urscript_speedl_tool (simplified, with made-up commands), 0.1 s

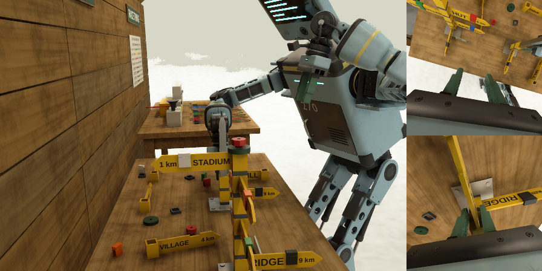R 56 504 1392, 2 96 -27, 100 0 4, 24. L 286 156 1081, -29 96 -3, -12 -1 99, 47. Base. Camera 610, -1 23 97, 100 4 0

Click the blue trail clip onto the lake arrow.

right: speedl(in_tool([0.023, -0.006, -0.131, 0.02, 0.00, 0.08]), a=5)
right: rq_move(199)
left: speedl(in_tool([0.000, 0.000, 0.000, 0.00, 0.00, 0.00]), a=5)
left: rq_move(147)
set_base([0.000, 0.000, 0.00])
